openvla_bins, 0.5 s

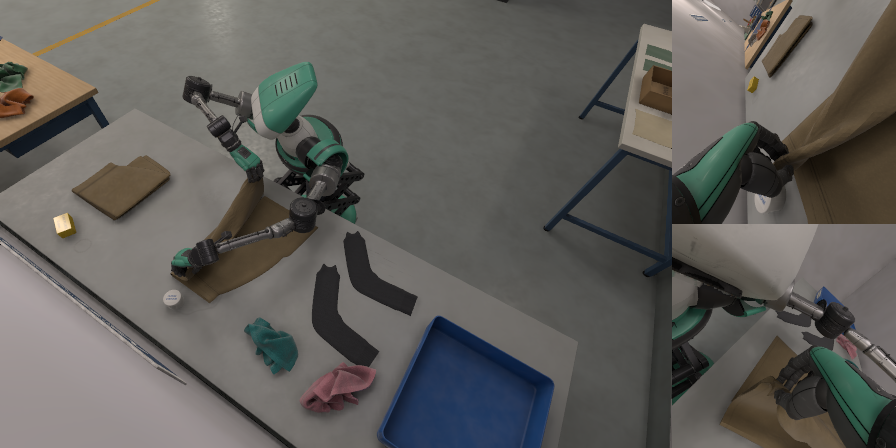R -310 -188 1316, -4 57 82, 86 43 -26, 3, tips 16 41 123, 21 60 125, 4 58 125, -12 54 122, -27 56 109. L -496 160 1186, -18 69 70, 86 46 -23, 4, tips 16 -40 122, 21 -59 124, 4 -59 124, -13 -55 122, -28 -57 109. Base. Camera 1161, 5 -57 -82

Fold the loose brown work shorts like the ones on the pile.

140 137 126 130 127 129 0 128 128 128 128 128 128 128 128 128 128 128 128 128 128 128 129 129 128 130 124 131 0 128 128 128 128 128 128 128 128 128 128 128 128 128 128 128 128 128 128
